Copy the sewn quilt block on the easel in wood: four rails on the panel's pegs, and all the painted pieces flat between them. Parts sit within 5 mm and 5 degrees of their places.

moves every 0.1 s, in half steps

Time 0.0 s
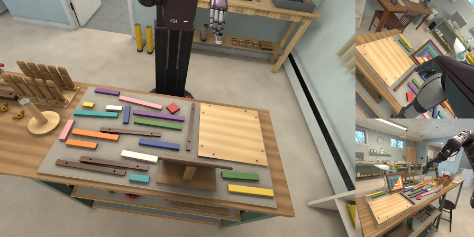C555 R548583424500600500511500401081t513490603i518589604m503590605r489590602l476588586e480520451

R502500502
hold
Ri501500500r500491501l500498501
Rm501500500r500464495l502480506
Ri502500500m502500500r502446473l505455497
Rr502455456l506447474
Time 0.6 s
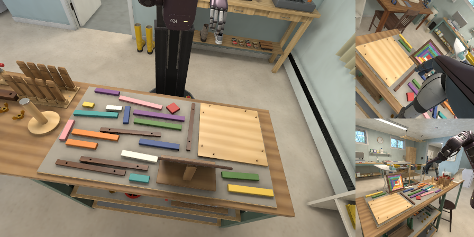C555 R548583424500600500511500401081t513490603i519589604m504590605r489556597l478568591e480520451

Rl504465460
hold
Rl500501485
Rr500500498l500500496
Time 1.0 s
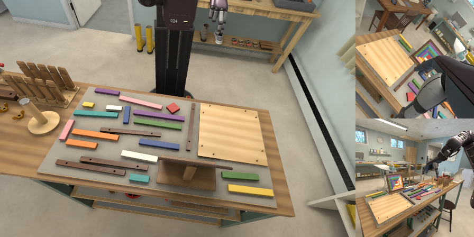C555 R548583424500600500511500401081t513489603i520589604m505590605r491533559l482533552e480520451

Rr500500496l500500498 B503500506
B511502520
R502500498r500500498 B520504539
Rr500500499 B529506555
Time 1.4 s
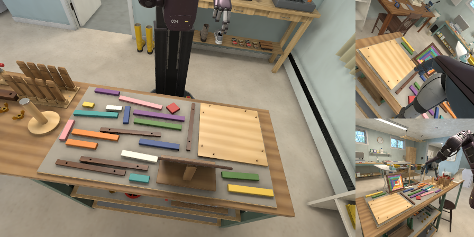C555 R553582423500600500516500401081t513489603i520589604m505590605r491533556l482533550e484520446

R507504490 B532506562
B531506560
B525504548
B516503531
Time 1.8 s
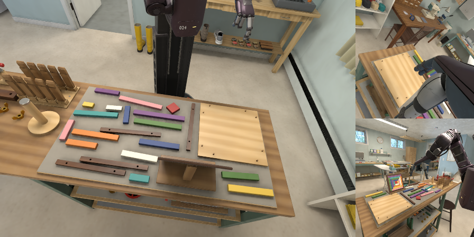C555 R573583418500600500532500405081t513489603i520589604m505590605r491533556l482533550e500520431

hold
hold
hold
hold
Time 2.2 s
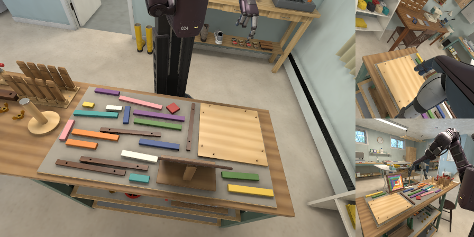C555 R574583419500600500534500406081t513489603i520589604m505590605r491533556l482533550e502520430

hold
hold
hold
hold
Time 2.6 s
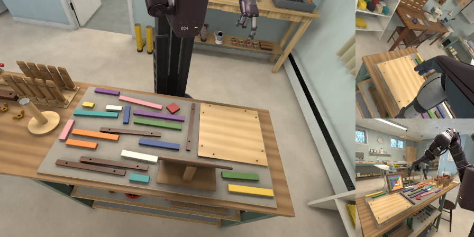C555 R575583418500600500534500406081t513489603i520589604m505590605r491533556l482533550e502520429

hold
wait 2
R501500502502502499500
R501504504512508493500
R504508507527518482500e484508482
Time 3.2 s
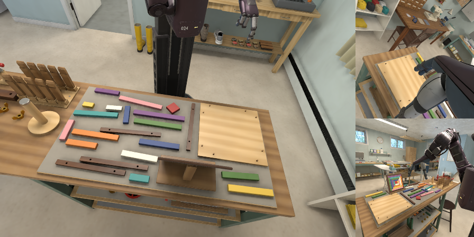C555 R575583419502600503532502405081t513489603i520589604m505590605r491533556l482533550e501520429

R506512510546530472500e474512471
R509508513565542462500e466518463
R513500514581558454500e454524452
R519488507599574448500e446534443
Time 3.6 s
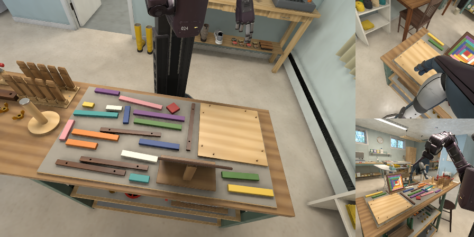C555 R577584422531588537510536407081t513489603i520589604m505590605r491533556l482533550e495523422

R523474491614588446500e439544440
R523458466629602445500e429554437
R517446432643616447500e421564437
R503442389656624450500e415572442
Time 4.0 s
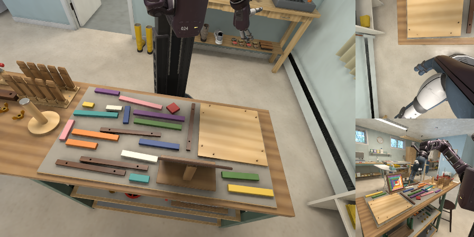C555 R583575417586524545490595469081t513489603i520589604m505590605r491533556l482533550e482533410

R481454343673632452500e410580449
R449480304682636454500
R412520281687636453500
R372566275689636452500
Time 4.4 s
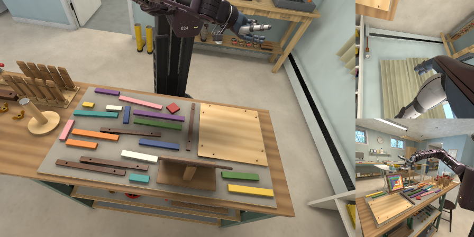C555 R575569377588490453543559569081t513489603i520589604m505590605r491533556l482533550e464550401

R335612291684634448500
R296644310675640442500
R263658341655646441500
R245660382635648447500e415560535
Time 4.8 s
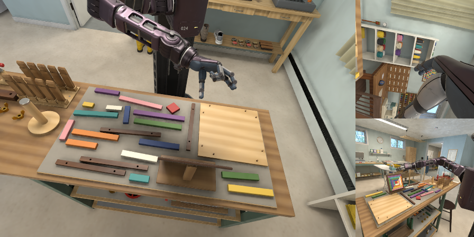C555 R534597337525556421594467507081t513489603i520589604m505590605r491533556l482533550e445567403

R250654434612640454500e428540540
R270644480594630459500e439532540
R298630516580618466500
R334610537566600475500
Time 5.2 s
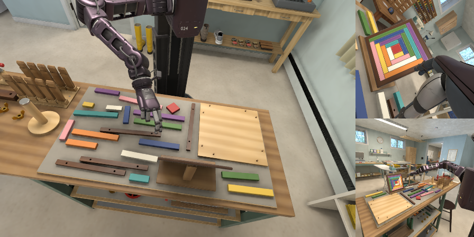C555 R487628331497595470544474414081t513489603i520589604m505590605r491533556l482533550e432575411

R375584548550580481500
R409560544536560488500
R447534530522538493500
R478514515511518497500
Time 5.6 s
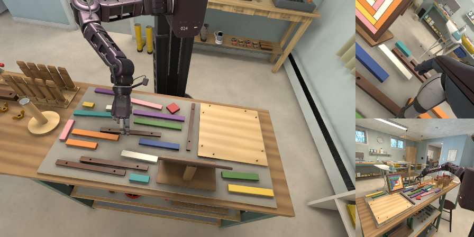C555 R466642340500600498500498400081t513489603i520589604m505590605r491533556l482533550e426579416

R495502505
R502498500
R502498500500500502500
R504498501
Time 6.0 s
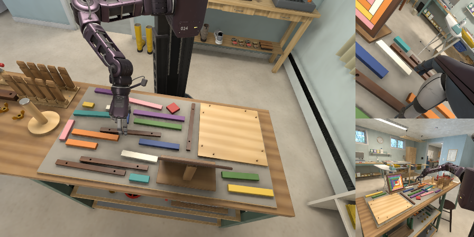C555 R465643341500600500497500400081t513489603i520589604m505590605r491533556l482533550e426579416

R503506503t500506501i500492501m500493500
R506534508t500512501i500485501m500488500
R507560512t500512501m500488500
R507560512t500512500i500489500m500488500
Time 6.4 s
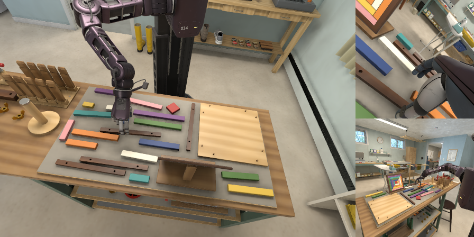C555 R466649342500600500497500400066t513499605i520576605m505579605r491533556l482533550e427581415

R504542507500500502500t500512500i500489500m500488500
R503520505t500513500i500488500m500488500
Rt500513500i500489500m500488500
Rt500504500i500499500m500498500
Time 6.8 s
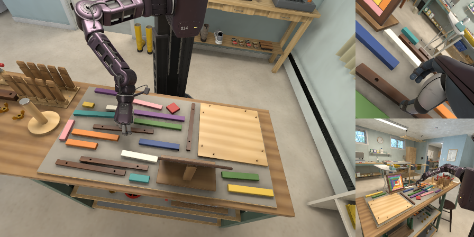C555 R467655343499600500497500400039t513513605i520563605m505566605r491533556l482533550e428583414

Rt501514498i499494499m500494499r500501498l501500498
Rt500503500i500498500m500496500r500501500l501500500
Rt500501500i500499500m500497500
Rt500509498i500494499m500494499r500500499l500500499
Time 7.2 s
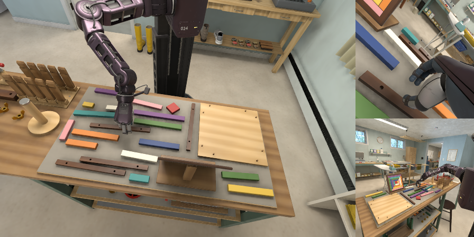C555 R467655343499600500497500400027t513520604i519560605m505560605r491534555l482533550e428583414

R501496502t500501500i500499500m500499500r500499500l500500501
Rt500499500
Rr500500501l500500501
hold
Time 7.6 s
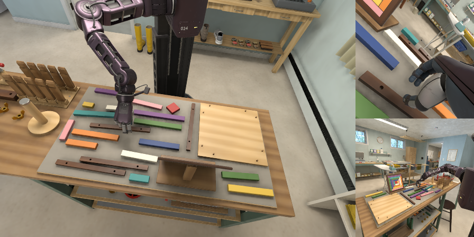C555 R467654343499600500497500400025t513521604i519559605m505559605r492533555l482533550e428583414

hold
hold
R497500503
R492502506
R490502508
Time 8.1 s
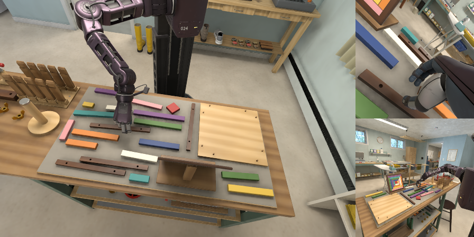C555 R466655343499600500497500400027t513520604i520559605m505559605r492534555l482533550e427583414

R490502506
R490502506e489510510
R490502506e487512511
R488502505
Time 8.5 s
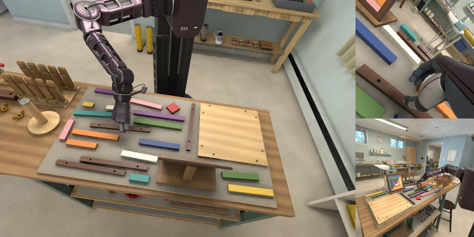C555 R463655344499600500497500400027t513520604i520559605m505559605r492534555l482533550e425584416

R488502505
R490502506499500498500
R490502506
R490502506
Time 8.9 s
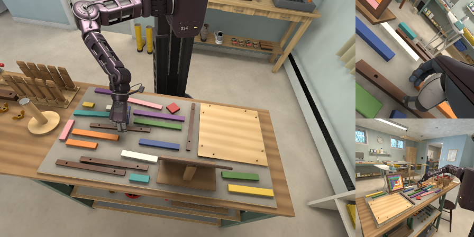C555 R461656345500600499497500400027t513520604i520559605m505559605r492534555l482533550e424585418

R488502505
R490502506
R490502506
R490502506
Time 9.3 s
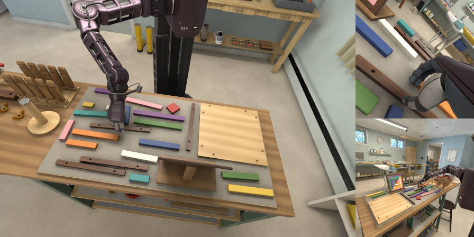C555 R459656346500600500497500400027t513520604i520559605m505559605r492534555l482533550e423585420

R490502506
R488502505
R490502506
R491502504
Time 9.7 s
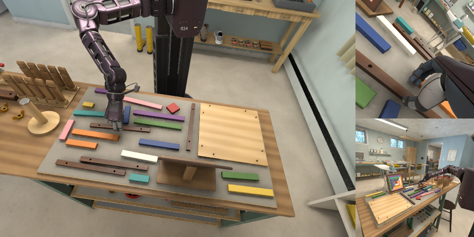C555 R456657347500600500497500400027t513520604i520559605m505559605r492534555l482533550e421586421

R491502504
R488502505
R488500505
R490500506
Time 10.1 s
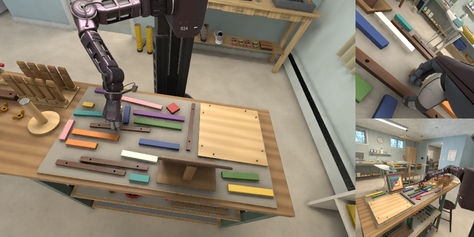C555 R454658348500600500497500400027t513520604i520559605m505559605r492534555l482533550e420586423

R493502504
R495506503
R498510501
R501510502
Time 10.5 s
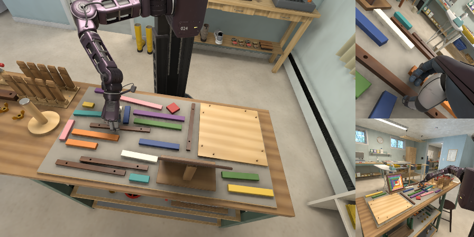C555 R453659348500600500497500400027t513520604i520559605m505559605r492534555l482533550e420586423

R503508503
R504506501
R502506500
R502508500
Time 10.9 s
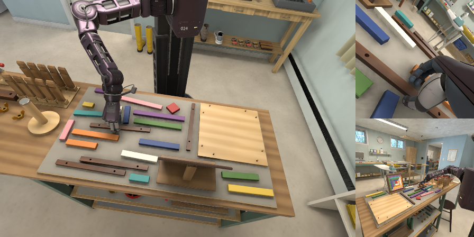C555 R453661348500600500497500400027t513520604i520559605m505559605r492534555l482533550e420587423

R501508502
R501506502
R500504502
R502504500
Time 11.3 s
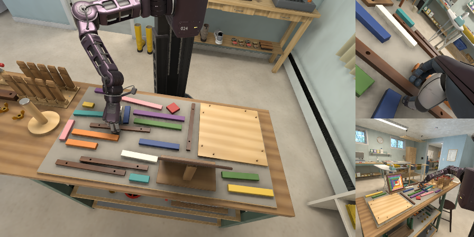C555 R453662348500600500497500400027t513520604i520559605m505559605r492534555l482533550e421587422

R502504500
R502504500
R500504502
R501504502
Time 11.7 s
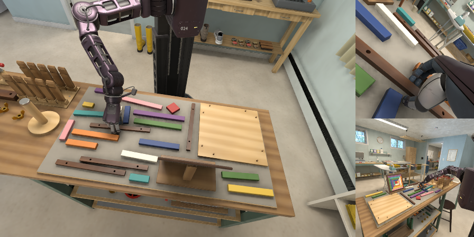C555 R453663348500600500497500400027t513520604i520559605m505559605r492534555l482533550e421587422

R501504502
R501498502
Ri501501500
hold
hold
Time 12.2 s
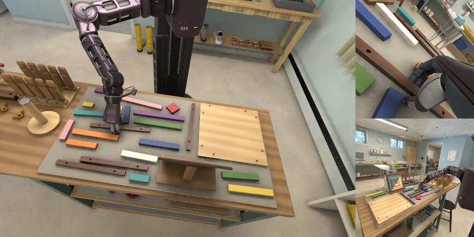C555 R453663348500600500497500400028t513519604i520560605m505559605r492534555l482533550e421587422

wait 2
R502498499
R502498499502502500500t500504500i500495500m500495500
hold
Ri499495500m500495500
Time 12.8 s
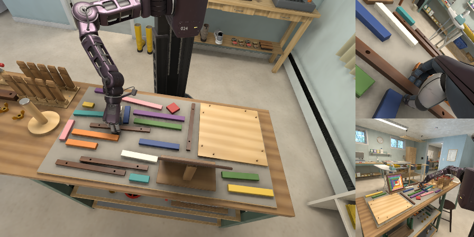C555 R453663348500600501496501400021t513523604i520556605m505555605r492534555l482533550e421587421

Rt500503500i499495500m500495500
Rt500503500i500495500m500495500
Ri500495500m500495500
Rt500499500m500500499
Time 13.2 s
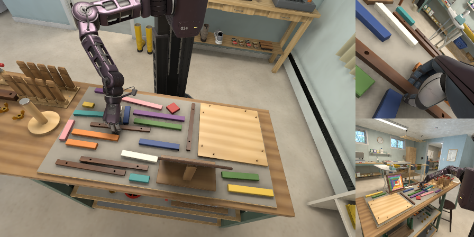C555 R453663348500600500496500400016t513523605i520551606m505551606r492534555l482533550e421587421

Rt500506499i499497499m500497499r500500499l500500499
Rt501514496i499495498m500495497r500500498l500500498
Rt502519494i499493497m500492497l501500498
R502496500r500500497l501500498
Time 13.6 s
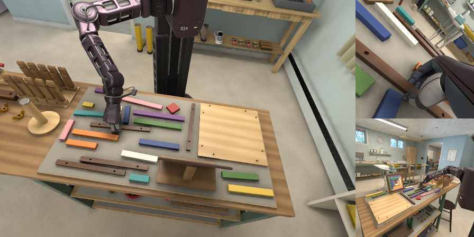C555 R453663348500600501496501400013t513525604i520551605m506551605r492534554l482533549e421587421

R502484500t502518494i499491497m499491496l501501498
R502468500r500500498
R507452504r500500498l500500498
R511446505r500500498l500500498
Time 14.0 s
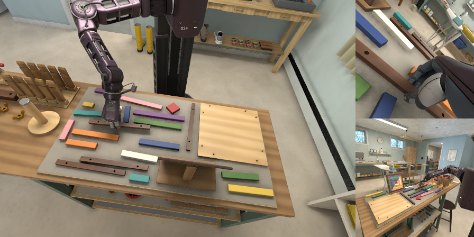C555 R454656348500600500496500400013t513525604i520551605m505551605r492534551l482533546e420586423

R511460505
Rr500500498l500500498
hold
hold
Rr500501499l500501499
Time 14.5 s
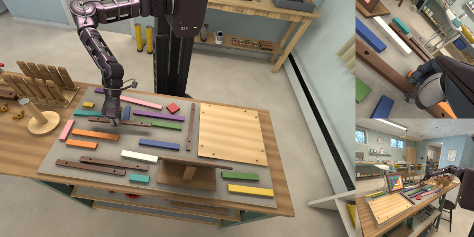C555 R454653348500600501496501400013t513525604i520551605m505551605r492533549l482533544e419586424

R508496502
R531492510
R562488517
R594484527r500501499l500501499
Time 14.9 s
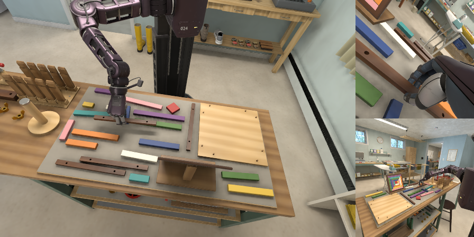C555 R462652350500600500496500400013t513525604i520551605m505551605r492534548l482534544e420585423

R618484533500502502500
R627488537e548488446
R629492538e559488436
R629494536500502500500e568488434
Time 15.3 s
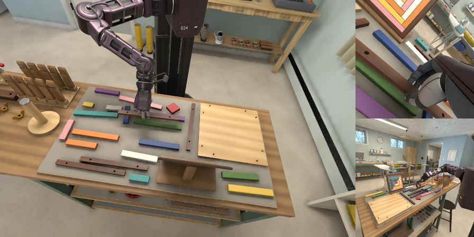C555 R486649357499600500495500400013t513525604i520551605m505551605r492535547l481535543e429583413

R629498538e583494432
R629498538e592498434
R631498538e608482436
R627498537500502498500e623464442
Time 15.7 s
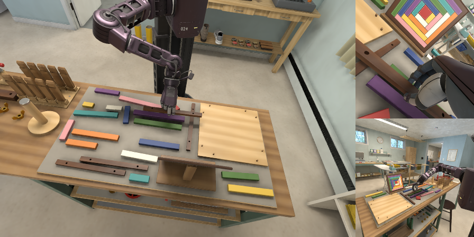C555 R512649364499600500494500400013t513525604i520551605m505551605r492535547l481535543e447582399

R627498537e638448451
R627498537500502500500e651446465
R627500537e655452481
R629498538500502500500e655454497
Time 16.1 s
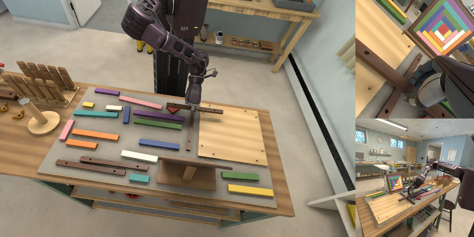C555 R537649371499600500492500400013t513525604i520551605m505551605r492535547l481535543e476572392

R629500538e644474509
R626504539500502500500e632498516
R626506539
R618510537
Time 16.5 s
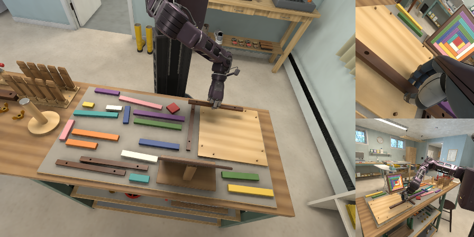C555 R562651378499600500491500400013t513525604i520551605m505551605r492535547l481535543e504570394

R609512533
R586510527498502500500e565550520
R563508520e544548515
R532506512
